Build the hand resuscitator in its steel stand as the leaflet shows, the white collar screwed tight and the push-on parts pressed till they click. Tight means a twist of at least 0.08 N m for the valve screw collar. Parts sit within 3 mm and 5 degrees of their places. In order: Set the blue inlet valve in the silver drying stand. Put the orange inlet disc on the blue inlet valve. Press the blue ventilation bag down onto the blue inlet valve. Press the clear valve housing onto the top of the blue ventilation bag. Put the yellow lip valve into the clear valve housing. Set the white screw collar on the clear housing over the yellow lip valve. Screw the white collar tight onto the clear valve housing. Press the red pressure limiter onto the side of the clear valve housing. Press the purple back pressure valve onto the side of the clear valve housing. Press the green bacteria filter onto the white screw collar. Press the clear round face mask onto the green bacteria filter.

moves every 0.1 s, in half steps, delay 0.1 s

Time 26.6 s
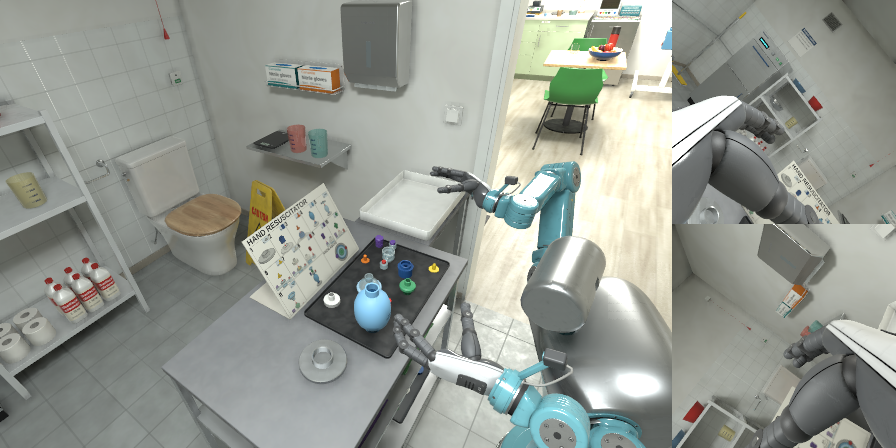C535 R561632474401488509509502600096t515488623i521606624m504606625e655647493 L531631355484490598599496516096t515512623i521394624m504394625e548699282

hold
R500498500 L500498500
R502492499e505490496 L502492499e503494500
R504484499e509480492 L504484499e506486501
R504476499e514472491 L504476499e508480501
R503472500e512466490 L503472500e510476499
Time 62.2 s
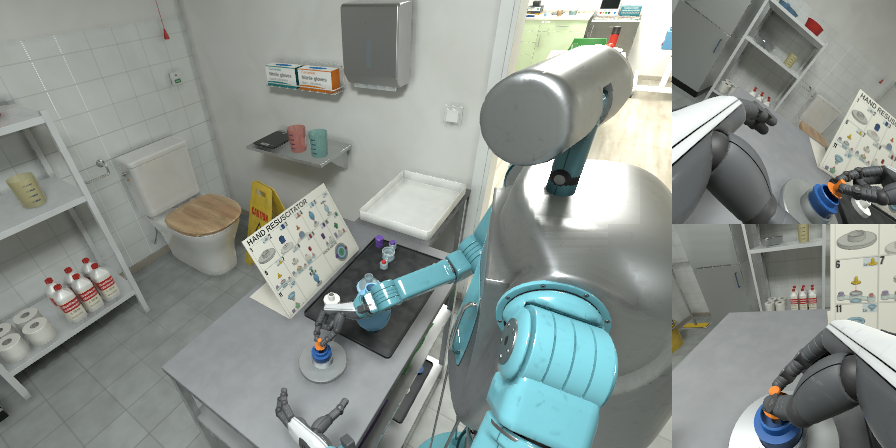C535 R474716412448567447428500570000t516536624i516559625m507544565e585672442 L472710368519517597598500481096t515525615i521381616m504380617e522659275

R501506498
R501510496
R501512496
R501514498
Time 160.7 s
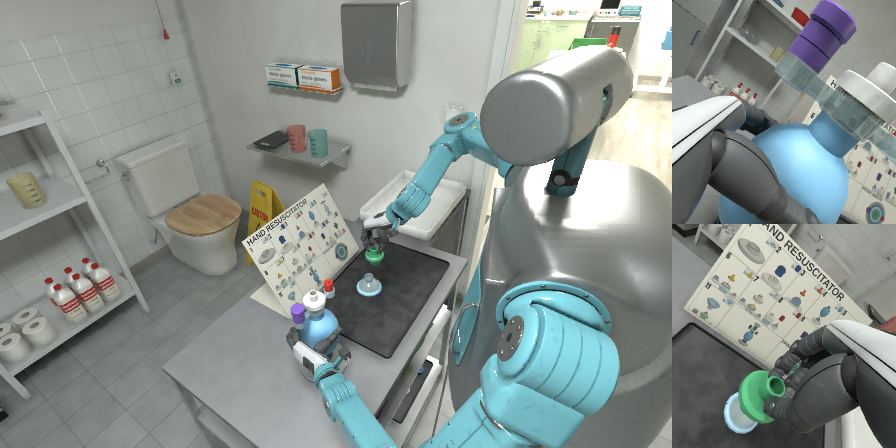C535 R514676459500600500425500566006t514534623i525563625m506547623e581608497 L472702410520518596598500480096t516513623i521403625m505399625e520668302

R424440456498474499500
R425444449497472500500
R429448441499470502500e438472473
R431452436500470500500i497487496m500500501e434470467
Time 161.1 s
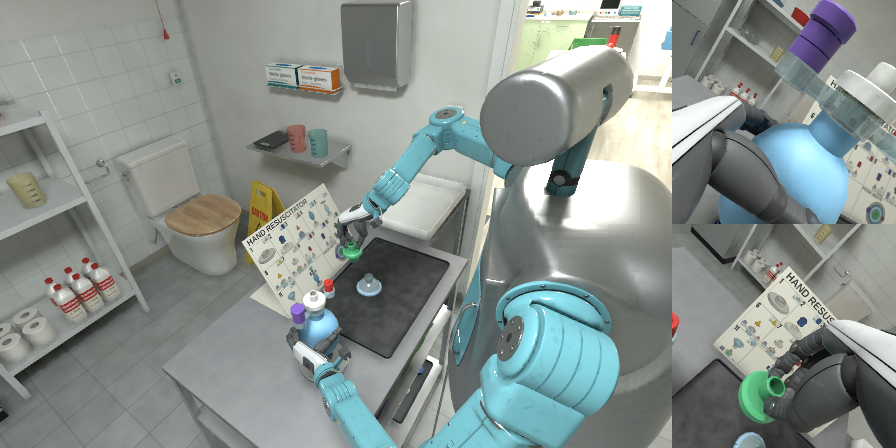C535 R496662447501600499411501546006t514534623i525563625m505547623e565601492 L472702410520518596598500480096t516513623i521403625m505399625e520667302

R435458428500472500500e432476462
R440466419499472502500e435482459
R445472413499472502500
R448476410499472502500
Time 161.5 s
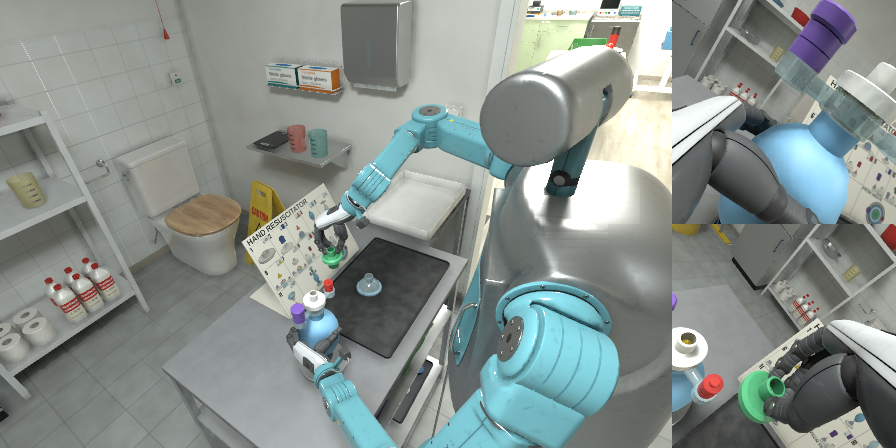C535 R483654430501600499404501527006t514534623i524563625m505547624e551596483 L472702410520518596598500480096t516513623i521403625m505399625e520668302

R452486411500474500500
R457496418500476500500e446494446
R470512440499482502500e463504460
R482522463499488502500t502515495i497485495
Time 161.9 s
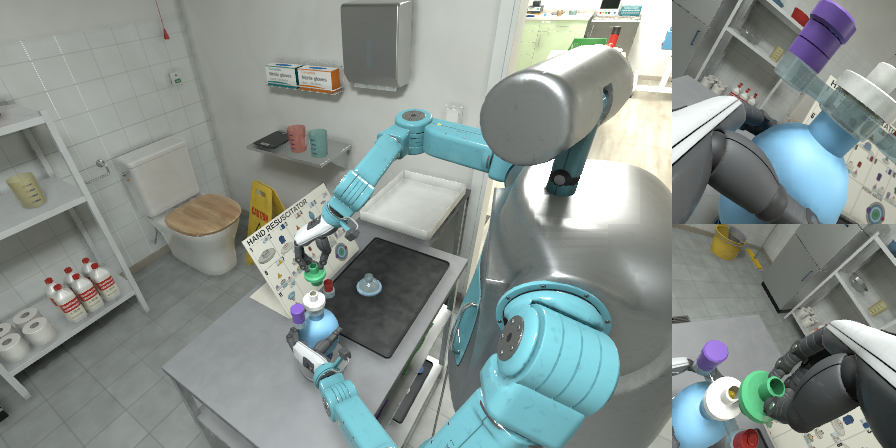C535 R475653415501600500401501511006t514534623i524563625m505547624e541596474 L472702410520518596598500480096t516513623i521403625m505399625e520667302

R492518485t502513496i497486495
Rm501501500
Rm501501501
R502500501
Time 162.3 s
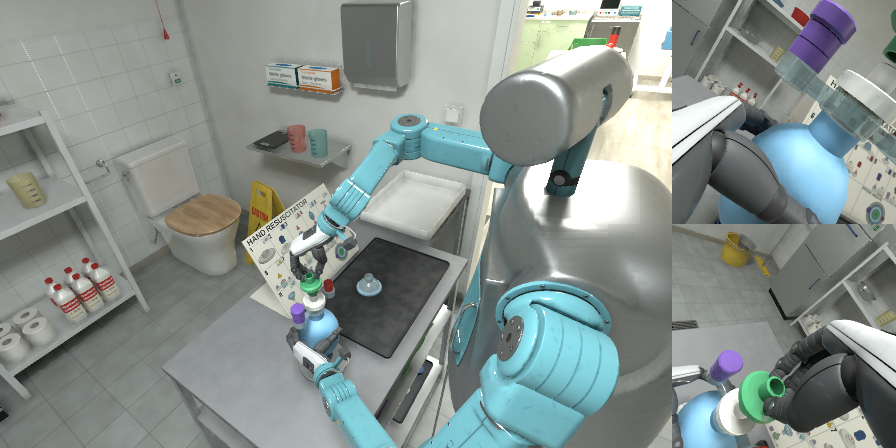C535 R473655411501600499400501507006t515534624i524563625m506547624e538598471 L472702410520518596598500480096t516513623i521403625m505399625e520668302

R502502501499500502500
R503506505498500506500
R505508507494500510500
R505510507493500508500m500502501
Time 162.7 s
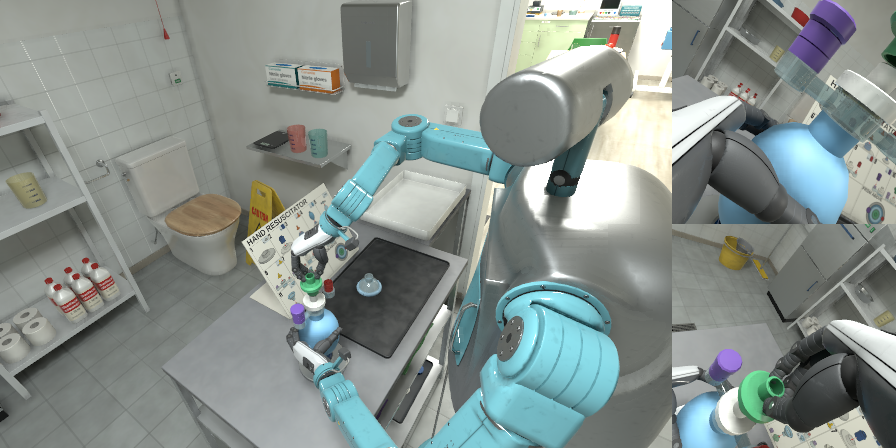C535 R473656412498600498400498507006t515534624i524563625m506547624e539598472 L472702410520518596598500480096t516513623i521403625m505399625e520668302

R503512505496500505500
R502516501
R500518500
R500520500
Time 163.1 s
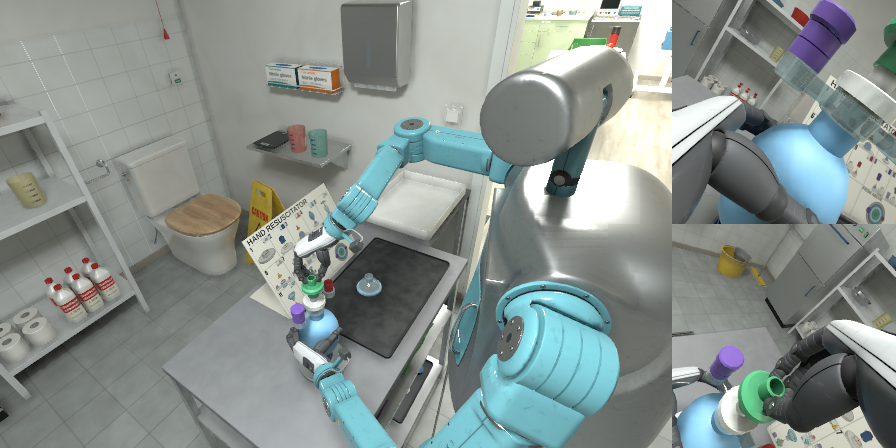C535 R474659413495600495400495507006t515534624i524563625m506547624e541601474 L472702410520518596598500480096t516513623i521403625m505399625e520668302

R500520500
R500514500
hold
hold
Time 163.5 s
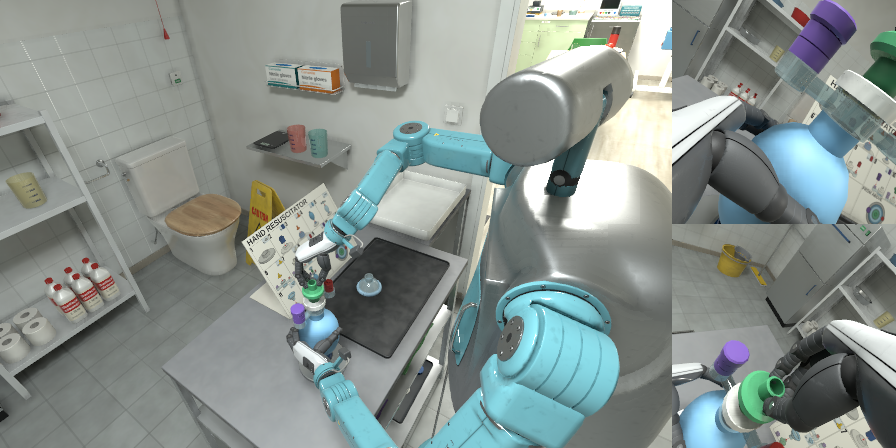C535 R474662413495600495400495507006t515534624i524563625m506547624e541604474 L472702410520518596598500480096t516513623i521403625m505399625e520668302

R500512500
R500520500t501513496
R500530500t502515495i498485495
R499538502t502519493i499489497m499494496
R500538503t503521492i498488496
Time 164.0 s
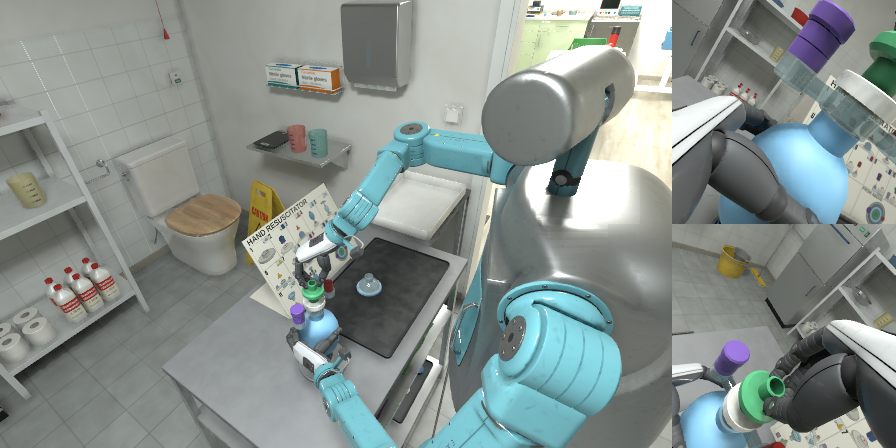C535 R474663412494600495400495507006t515534623i524563625m506547624e541604474 L472702410520518596598500480096t516513623i521402625m504398625e519667302

Rm500494496
R496502502500500500500 L497502500
hold
hold
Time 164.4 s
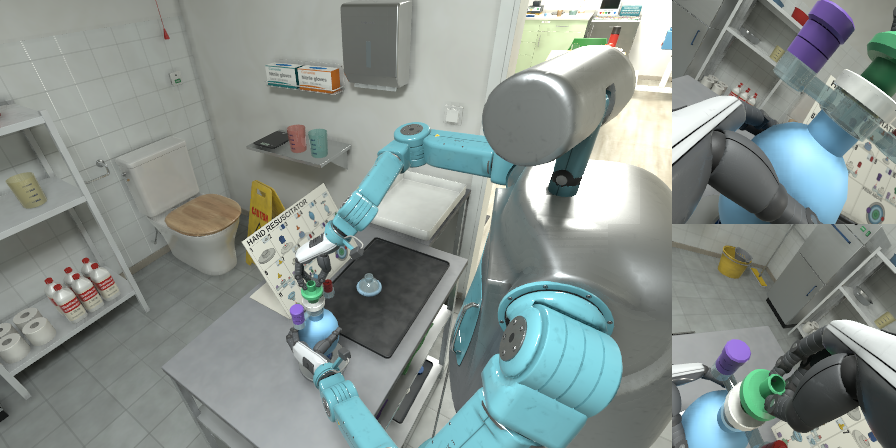C535 R473663412495600494400495507003t516537623i524565626m506544622e541605474 L472702410520517596598500480096t516513623i521402625m504398625e519667302

R501502498
hold
hold
R500502500
R502500501
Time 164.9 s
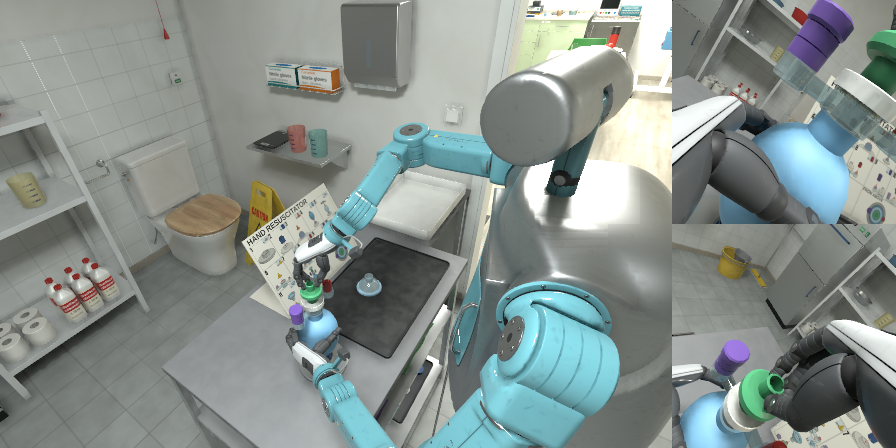C535 R473663412494600494400495507003t516537623i524565626m506544622e541605474 L472702409520518596598500480096t517513623i521402625m504398625e519667302

Lt498467505
R502500501t501517494i498486496
Rt501513496i498488497m499498499
hold
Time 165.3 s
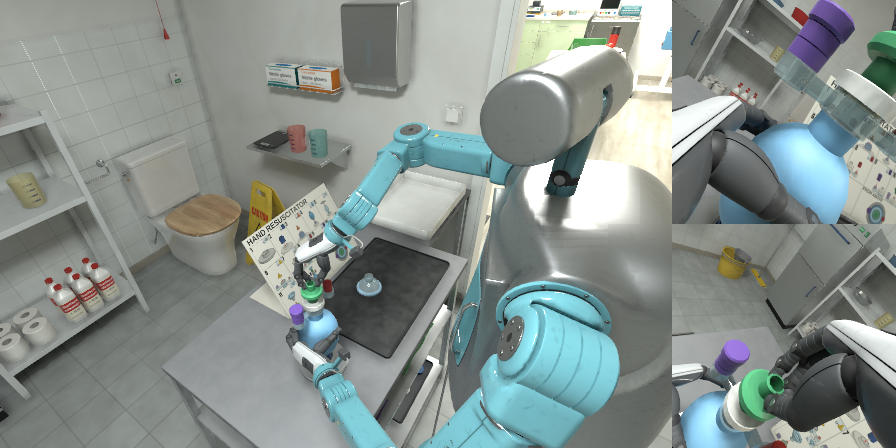C535 R474663412494600494400495507004t516537623i525566626m506545622e541605474 L472702409520518596598500480096t516513623i521402625m505398625e519667302

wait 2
R500502500t501511497i498490498
Rt500504499i499497499m500499500
Rt500499500i500501500m500501500
Rt500498500m500501500
Rt500498500i500501500m500502500
Rt500497500i500502500m500503500
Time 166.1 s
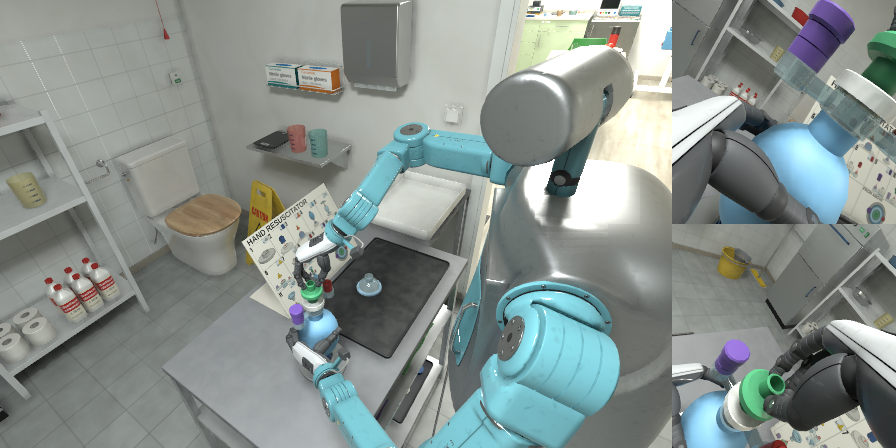C535 R474663412494600494400495507006t516536623i525568626m505546622e541605474 L472702410520518596598500480096t516513623i521402625m505398625e519667302

Rt500493500i500505499m500509501
Rt499486501i499508499m500520502
R500502500t499484501i499504499m501522502
Rt499485501i499500500m501514502 Lt497466505m501515500
